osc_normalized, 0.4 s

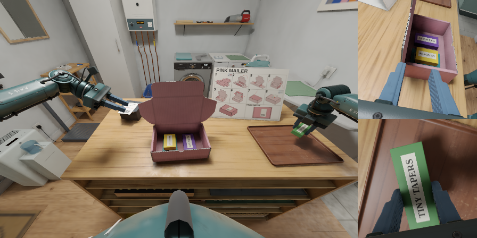R 523 -590 78, 13 -23 -96, -85 -53 1, 39. L 524 226 209, 4 -85 -52, -100 -5 0, 34. Base. Head 0 40. Camera 114 0 484, 77 0 -64, 0 -100 0

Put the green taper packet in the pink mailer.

[-0.045, 0.484, 0.158, -0.005, -0.009, 0.248, 0.47, 0.000, 0.000, 0.000, 0.000, 0.000, 0.000, 0.39, 0.000, 0.000, 0.000, 0.000, 0.000]
